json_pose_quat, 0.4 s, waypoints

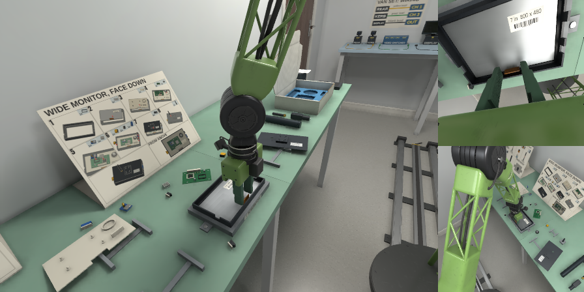R 746 3 828, 0 0 -100, -55 -84 0, 36. Base. Camera 762 425 1246, 7 -85 -52, -100 -4 -8
{"arm": {"position": [0.746, 0.003, 0.828], "rotation": [0.001, 0.959, -0.285, 0.000], "gripper": 0.036}, "base": [0.000, 0.000, 0.000]}

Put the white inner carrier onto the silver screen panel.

{"arm": {"position": [0.795, 0.015, 0.848], "rotation": [0.013, 0.914, -0.405, -0.005], "gripper": 0.014}}
